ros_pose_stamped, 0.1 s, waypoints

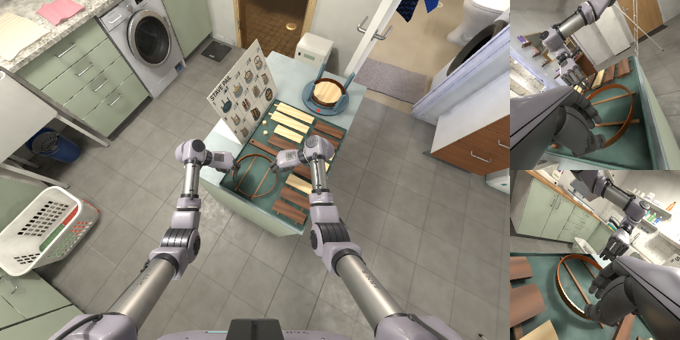R 516 -108 78, 0 21 -98, -3 98 21, 18, tips 15 31 124, 22 64 125, 5 64 125, -11 40 66, -27 38 59. L 510 109 78, 1 -20 -98, -3 98 -20, 18, tips 15 -31 124, 22 -63 125, 5 -64 125, -11 -40 66, -27 -38 60. Base. Head 0 69. Camera 216 0 856, 36 0 -93, 0 -100 0
right_pose: {position: {x: 0.5159, y: -0.1083, z: 0.0776}, orientation: {x: 0.014, y: -0.994, z: -0.107, w: 0.001}}
right_gripper: {position: 0.0181}
right_thumb: {thumb_x: 0.0151, thumb_y: 0.0305, thumb_z: 0.1245}
right_index: {index_x: 0.0219, index_y: 0.0636, index_z: 0.1249}
right_middle: {middle_x: 0.0050, middle_y: 0.0636, middle_z: 0.1252}
right_ring: {ring_x: -0.0113, ring_y: 0.0401, ring_z: 0.0658}
right_little: {little_x: -0.0271, little_y: 0.0379, little_z: 0.0592}
left_pose: {position: {x: 0.5099, y: 0.1093, z: 0.0777}, orientation: {x: -0.014, y: 0.995, z: -0.102, w: 0.002}}
left_gripper: {position: 0.0179}
left_thumb: {thumb_x: 0.0149, thumb_y: -0.0306, thumb_z: 0.1242}
left_index: {index_x: 0.0219, index_y: -0.0635, index_z: 0.1254}
left_middle: {middle_x: 0.0050, middle_y: -0.0635, middle_z: 0.1250}
left_ring: {ring_x: -0.0113, ring_y: -0.0404, ring_z: 0.0661}
left_little: {little_x: -0.0271, little_y: -0.0377, little_z: 0.0596}
base: {forward: 0.0000, left: 0.0000, turn_left: 0.000}
head: {pan: 0.001, tilt: 1.200}

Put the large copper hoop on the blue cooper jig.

right_pose: {position: {x: 0.5161, y: -0.1085, z: 0.0615}, orientation: {x: 0.010, y: -0.995, z: -0.102, w: -0.001}}
right_gripper: {position: 0.0176}
right_thumb: {thumb_x: 0.0150, thumb_y: 0.0314, thumb_z: 0.1240}
right_index: {index_x: 0.0222, index_y: 0.0636, index_z: 0.1249}
right_middle: {middle_x: 0.0050, middle_y: 0.0639, middle_z: 0.1252}
right_ring: {ring_x: -0.0115, ring_y: 0.0402, ring_z: 0.0655}
right_little: {little_x: -0.0273, little_y: 0.0379, little_z: 0.0586}
left_pose: {position: {x: 0.5092, y: 0.1081, z: 0.0615}, orientation: {x: -0.014, y: 0.995, z: -0.102, w: 0.002}}
left_gripper: {position: 0.0175}
left_thumb: {thumb_x: 0.0151, thumb_y: -0.0311, thumb_z: 0.1244}
left_index: {index_x: 0.0222, index_y: -0.0640, index_z: 0.1254}
left_middle: {middle_x: 0.0050, middle_y: -0.0640, middle_z: 0.1251}
left_ring: {ring_x: -0.0115, ring_y: -0.0403, ring_z: 0.0655}
left_little: {little_x: -0.0273, little_y: -0.0377, little_z: 0.0597}
base: {forward: -0.0008, left: 0.0000, turn_left: 0.001}
head: {pan: 0.010, tilt: 1.200}
